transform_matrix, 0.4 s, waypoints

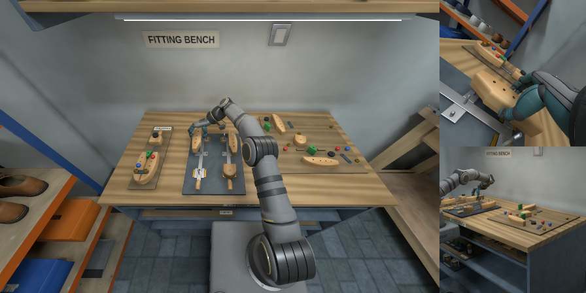R 551 274 71, -19 25 -95, 3 97 25, 40, tips 12 12 105, 17 65 105, 3 64 105. Base. Head 0 49. Camera 18 159 623, 65 0 -76, 0 -100 0
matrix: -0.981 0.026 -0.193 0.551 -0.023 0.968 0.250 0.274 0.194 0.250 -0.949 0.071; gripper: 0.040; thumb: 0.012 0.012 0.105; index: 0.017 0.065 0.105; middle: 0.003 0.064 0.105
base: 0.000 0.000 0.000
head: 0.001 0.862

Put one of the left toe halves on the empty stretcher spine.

matrix: -0.981 0.026 -0.193 0.552 -0.023 0.968 0.250 0.274 0.193 0.249 -0.949 0.060; gripper: 0.025; thumb: 0.015 0.032 0.101; index: 0.017 0.052 0.103; middle: 0.003 0.057 0.104
